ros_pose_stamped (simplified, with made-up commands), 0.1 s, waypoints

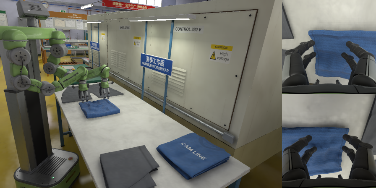R 285 191 78, -5 5 -100, -70 71 7, 81, tips 18 -53 146, 18 44 146, -18 46 147, -18 -44 146. L 423 327 81, -5 5 -100, 70 -71 -7, 82, tips 18 53 146, 18 -46 147, -18 -46 147, -18 46 147. Base. Camera 1103 -1133 667, -21 92 -33, 97 24 5
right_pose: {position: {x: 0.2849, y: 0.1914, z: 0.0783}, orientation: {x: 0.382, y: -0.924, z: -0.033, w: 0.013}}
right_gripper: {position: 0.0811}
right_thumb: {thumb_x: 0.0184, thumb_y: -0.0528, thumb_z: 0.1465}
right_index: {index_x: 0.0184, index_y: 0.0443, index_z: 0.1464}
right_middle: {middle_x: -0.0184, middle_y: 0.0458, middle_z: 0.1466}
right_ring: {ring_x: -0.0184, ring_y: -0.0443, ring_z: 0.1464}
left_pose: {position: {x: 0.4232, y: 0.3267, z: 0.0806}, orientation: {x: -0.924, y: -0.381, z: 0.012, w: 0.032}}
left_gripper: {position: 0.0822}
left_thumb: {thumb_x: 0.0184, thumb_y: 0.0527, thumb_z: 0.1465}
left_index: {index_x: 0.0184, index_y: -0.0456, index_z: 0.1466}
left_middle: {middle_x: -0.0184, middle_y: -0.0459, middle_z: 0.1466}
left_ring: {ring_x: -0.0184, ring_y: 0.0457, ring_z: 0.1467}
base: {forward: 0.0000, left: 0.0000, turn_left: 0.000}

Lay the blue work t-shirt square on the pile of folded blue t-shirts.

right_pose: {position: {x: 0.3150, y: 0.1621, z: 0.0852}, orientation: {x: 0.382, y: -0.924, z: -0.026, w: 0.012}}
right_gripper: {position: 0.0573}
right_thumb: {thumb_x: 0.0184, thumb_y: -0.0414, thumb_z: 0.1466}
right_index: {index_x: 0.0184, index_y: 0.0293, index_z: 0.1465}
right_middle: {middle_x: -0.0184, middle_y: 0.0304, middle_z: 0.1467}
right_ring: {ring_x: -0.0184, ring_y: -0.0293, ring_z: 0.1465}
left_pose: {position: {x: 0.4547, y: 0.2990, z: 0.0867}, orientation: {x: -0.924, y: -0.381, z: 0.010, w: 0.026}}
left_gripper: {position: 0.0587}
left_thumb: {thumb_x: 0.0184, thumb_y: 0.0412, thumb_z: 0.1466}
left_index: {index_x: 0.0184, index_y: -0.0303, index_z: 0.1466}
left_middle: {middle_x: -0.0184, middle_y: -0.0305, middle_z: 0.1466}
left_ring: {ring_x: -0.0184, ring_y: 0.0309, ring_z: 0.1468}
base: {forward: 0.0001, left: 0.0000, turn_left: 0.000}
